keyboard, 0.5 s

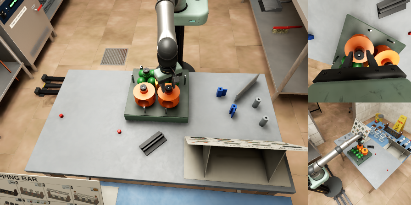R 11 748 600, 0 100 0, -91 0 -41, 41. Base. Camera 912, -6 82 57, 100 7 0

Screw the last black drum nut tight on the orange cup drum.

> w1 q25
